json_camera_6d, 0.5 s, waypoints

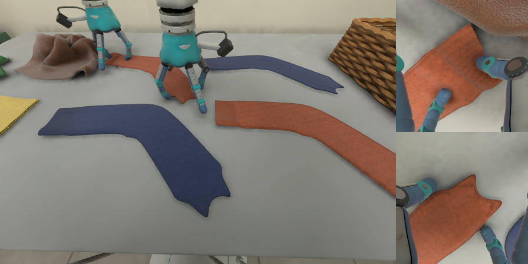R -34 -105 352, 0 62 78, -88 37 -29, 74, tips 0 -45 123, 97 0 108, 0 43 123, -97 0 108. L -265 -250 466, -1 62 78, -99 -9 5, 45, tips 0 30 123, 92 0 112, 0 -29 123, -92 0 112. Base. Head 9 52. Camera 223, 0 -62 -78
{"right": {"position": [-0.034, -0.105, 0.352], "rotation": [0.468, 0.693, -0.549, -0.884, 0.368, -0.289], "gripper": 0.074, "thumb": [0.000, -0.045, 0.123], "index": [0.097, 0.000, 0.108], "middle": [0.000, 0.043, 0.123], "ring": [-0.097, 0.000, 0.108]}, "left": {"position": [-0.265, -0.250, 0.466], "rotation": [-0.102, 0.778, -0.620, -0.995, -0.088, 0.053], "gripper": 0.045, "thumb": [0.000, 0.030, 0.123], "index": [0.092, 0.000, 0.112], "middle": [0.000, -0.029, 0.123], "ring": [-0.092, 0.000, 0.112]}, "base": [0.000, 0.000, 0.000], "head": [0.150, 0.901]}

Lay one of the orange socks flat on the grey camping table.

{"right": {"position": [-0.034, -0.103, 0.354], "rotation": [0.468, 0.692, -0.550, -0.884, 0.369, -0.288], "gripper": 0.019, "thumb": [0.000, -0.022, 0.119], "index": [0.089, 0.000, 0.114], "middle": [0.000, 0.014, 0.117], "ring": [-0.088, 0.000, 0.115]}, "left": {"position": [-0.265, -0.248, 0.468], "rotation": [-0.102, 0.777, -0.622, -0.995, -0.088, 0.053], "gripper": 0.012, "thumb": [0.000, 0.015, 0.119], "index": [0.087, 0.000, 0.116], "middle": [0.000, -0.011, 0.118], "ring": [-0.087, 0.000, 0.116]}, "base": [0.000, 0.000, 0.000], "head": [0.151, 0.900]}
